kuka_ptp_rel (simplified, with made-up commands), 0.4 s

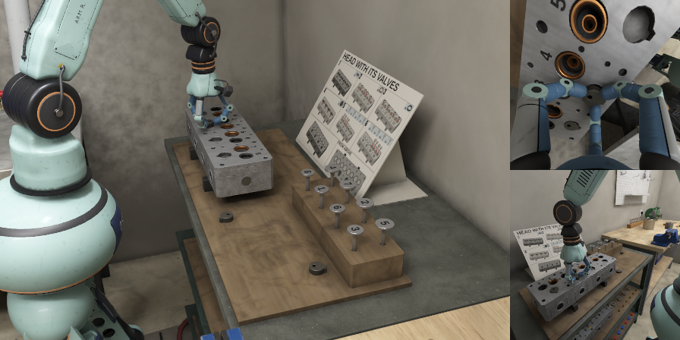R joints -31 21 119 -4 37 -146, 356 220 126, -1 0 -100, -100 0 1, 25, tips 0 -22 131, 14 9 130, -19 11 131. Torso joints 313. Base. Camera 147 -1128 681, 21 86 -45, 97 -26 -4

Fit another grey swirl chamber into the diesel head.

PTP_REL {A1 0.08, A2 0.21, A3 0.15, A4 0.01, A5 -0.38, A6 0.09}
GRIP(9.9)
